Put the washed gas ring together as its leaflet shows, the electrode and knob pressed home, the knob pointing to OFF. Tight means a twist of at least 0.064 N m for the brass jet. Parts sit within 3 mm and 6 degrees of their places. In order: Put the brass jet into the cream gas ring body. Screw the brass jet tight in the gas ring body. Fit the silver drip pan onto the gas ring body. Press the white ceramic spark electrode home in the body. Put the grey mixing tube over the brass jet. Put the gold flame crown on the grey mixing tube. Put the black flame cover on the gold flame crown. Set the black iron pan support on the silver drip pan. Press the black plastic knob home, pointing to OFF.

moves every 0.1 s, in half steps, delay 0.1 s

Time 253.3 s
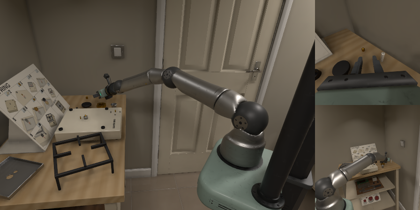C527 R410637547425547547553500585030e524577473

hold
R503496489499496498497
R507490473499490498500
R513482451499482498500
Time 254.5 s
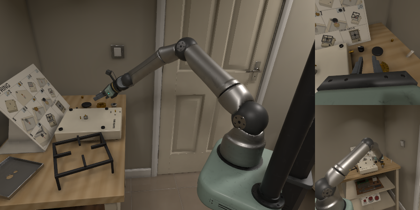C527 R422623506416555505505499600027e537540468

R530468395499468494500
R530472395500470493500
R531478397500472493500
R530488395500474493500
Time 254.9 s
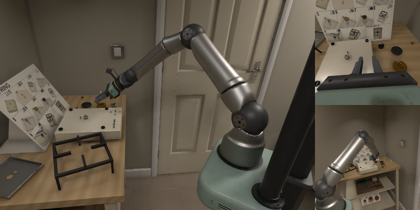C527 R429617483420559487483499599027e541527461

R531500397500478493500
R531508397500480493500
R531512397500482493500
R531510397500484493500
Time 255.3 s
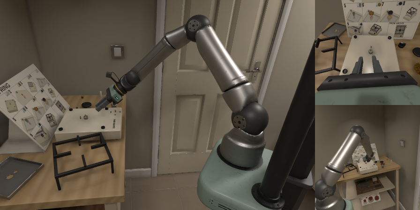C527 R436618460426563475468500595027e544520455

R531506397502486492500
R532504399503490494500
R532502399503490494500
R532502399501490495500
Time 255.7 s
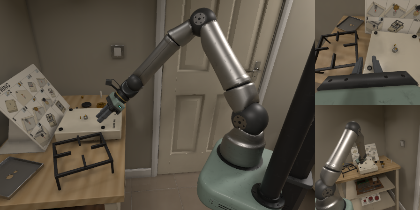C527 R444619437432567471460499592027e546514449

R531502397501492495500
R531504406503494494500
R526506413503496494500
R518508432501496495500
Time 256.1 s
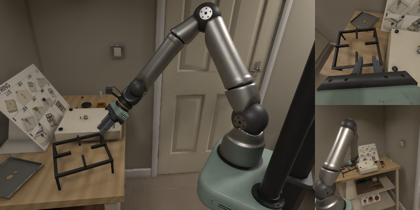C527 R451619416436571469456499590027e547510443

R511512452
R505512472499498498500
R499508487
R499506498
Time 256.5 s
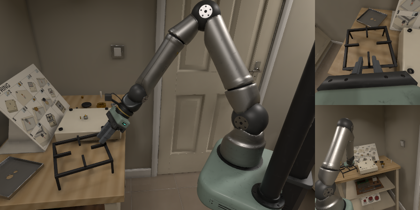C527 R452622409438572468454500589027e545509439

R499502498
hold
hold
R497504502
R495510503
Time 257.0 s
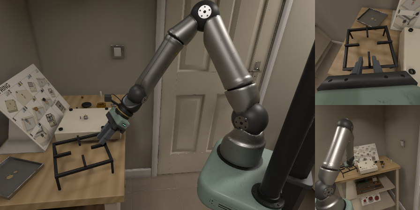C527 R452622409438572468454500589027e544510439

R492516502
R490520499
R490524494
R490526494
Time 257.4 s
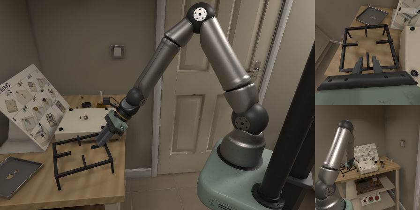C527 R450627409438572468454500589027e539512438

R491526496
R491524496
R492522498
R494518497
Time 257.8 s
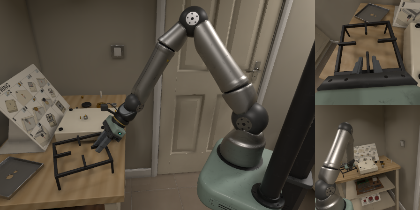C527 R448632408438572468454500589027e534515437

R495512496
R497508499
R500504500
hold
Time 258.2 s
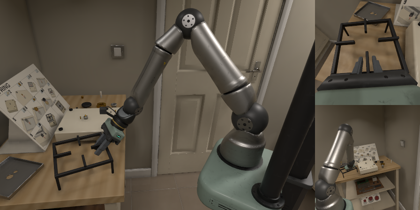C527 R447634407438572468454500589027e532516436

hold
R500500500500502500473
hold
hold
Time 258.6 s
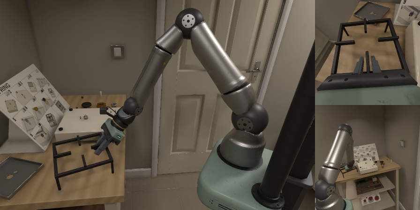C527 R447634407438572469455500589008e531516435

hold
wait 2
R500494500
R500486500
R500470500501500502500
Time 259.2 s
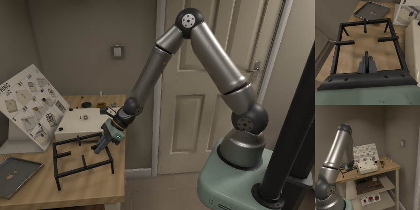C527 R447634407439573469455500589008e532515435

R498454501502500503500
R499432503507500505500
R500418504513500506500e556460489
R499404503517502506500e566460490
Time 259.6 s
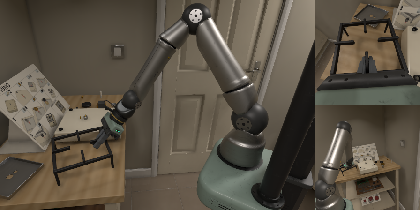C527 R447623408438574473455495589008e542508434

R500398507520504507500
R499398514523502508500
R502406524525502507500
R504424546525502507500
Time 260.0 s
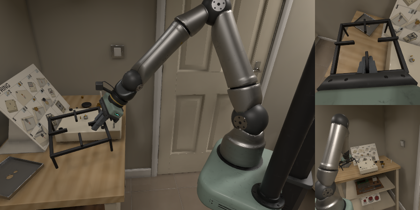C527 R447602410436576488458478588008e556503436

R507442560525502507500
R512464588526504506500
R515478602526504506500
R517484606525504507500
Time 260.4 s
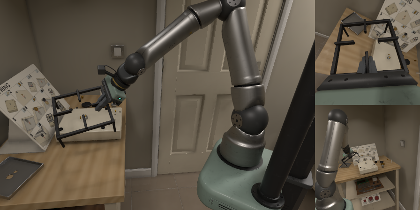C527 R449592427434575506460459582008e564499433

R517486610525504507500
R516486608526504506500
R514486608526504506500
R508486606526504506500
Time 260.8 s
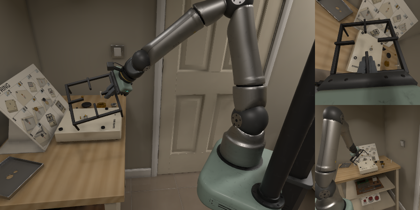C527 R452590451432570523464441572008e566497429

R503488609526504506500
R494492610526504506500
R488496611526504506500
R484498608526504506500
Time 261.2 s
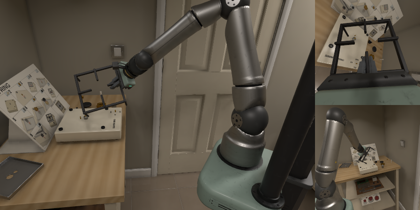C527 R452590475432562538467427559008e564502439

R483496607526504506500
R483496607527504507500
R484498608527502507500
R486500607526502506500e494554570
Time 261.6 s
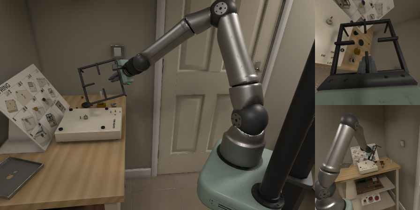C527 R448590500431551552470415543008e561511454

R485500606526504506500e492558567
R485502606527504507500
R485506606527504507500
R484508604526504506500
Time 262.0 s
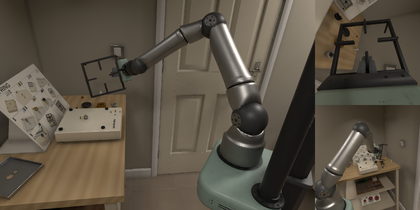C527 R444592524432537563473407525008e558524467

R482512601526504506500
R484516592525504507500
R486516580522502506500
R490514559516502504500
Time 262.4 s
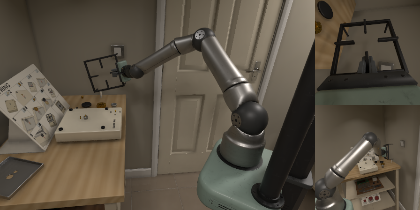C527 R440596546433522570475403507008e552540477

R494514538510502506500
R497508518506502506500
R500502507
R500498500
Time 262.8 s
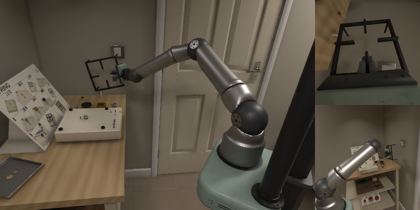C527 R438599553433517573477403501008e551546480

hold
hold
hold
R502496499503500505500
R502498499
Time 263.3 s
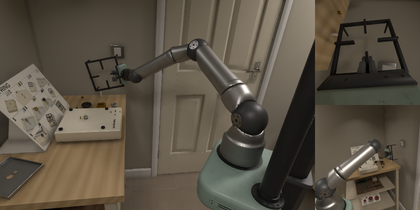C527 R438599553433516573477403500008e551546480

R501502502500498504500
R501508502
R503516501
R501522497502498503500
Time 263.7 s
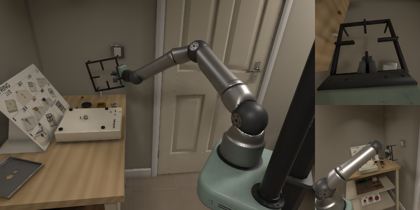C527 R438602553432515572478402500008e551549481

R499524498
R500526500
R500528500
R502524499
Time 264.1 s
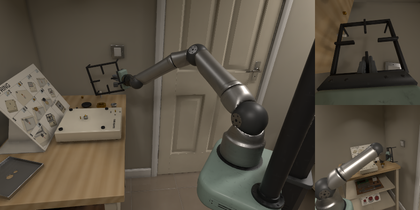C527 R438609553432515572478402499008e551553483

R502520499
R502514499
R502508499
R506504499
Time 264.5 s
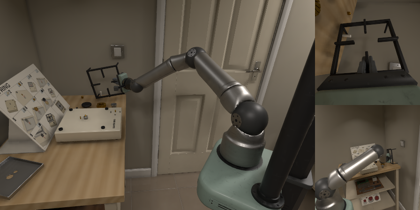C527 R439613553432515572478402499008e550556484

R511500498
R514496501
R518496499e519496505
R524496498e523496508
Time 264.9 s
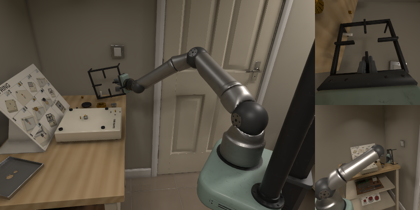C527 R442614553432515571478402499008e553555485

R530494499e527494507
R530494499e526492506
R532496500e526492506
R531496498e528492505
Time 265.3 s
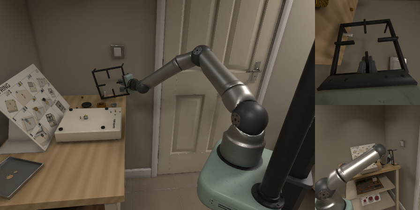C527 R448614553432515571478402499008e558553486

R532496500e528494505
R531496498e528492505
R534496499e528492505
R534496499e528494505
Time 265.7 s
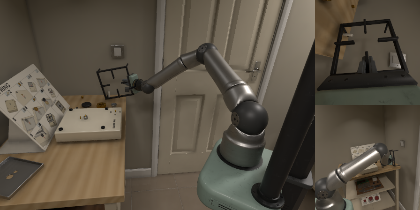C527 R456614553432515571478402499008e564551486

R532496500e530496504
R531496498e527496503
R531498498e529494502
R532496500e527496503
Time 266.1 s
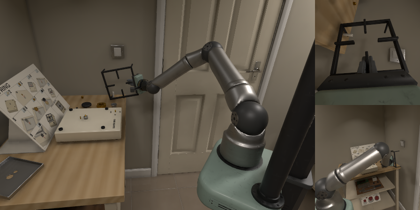C527 R463614553432515571478402499008e570549487

R532496500e526494501
R532496500e528494500
R531496498e529496502
R530496499e528494500
